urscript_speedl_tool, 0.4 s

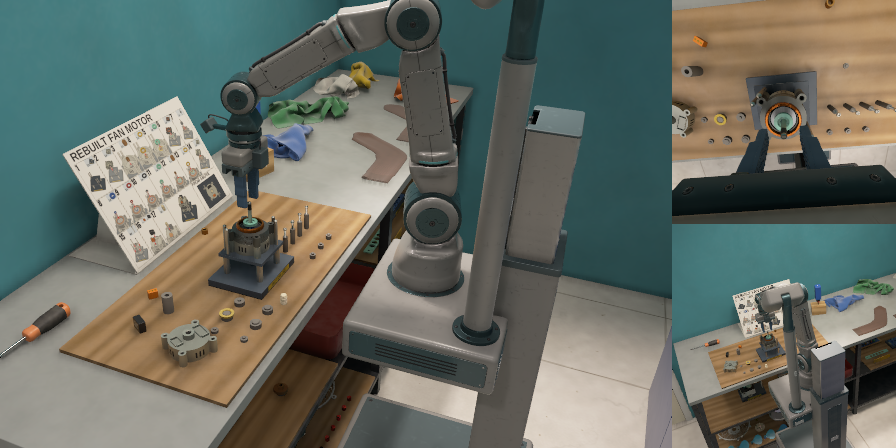R -170 628 1222, 1 100 0, 38 0 93, 37. Base. Camera 827, 1 49 87, 100 -2 0

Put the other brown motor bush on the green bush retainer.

speedl(in_tool([0.129, 0.075, 0.058, 0.00, 0.00, 0.00]), a=5)
rq_move(181)
set_base([0.000, 0.000, 0.000])
